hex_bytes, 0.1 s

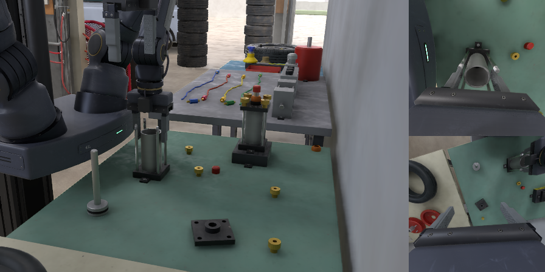R -130 102 771, 0 100 0, 39 0 92, 110. L -134 361 1035, 0 100 0, 97 0 -25, 65. Base. Camera 473, 1 33 95, 100 -3 0

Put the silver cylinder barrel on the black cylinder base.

8008008008008008000008027F774E800800800696800800800
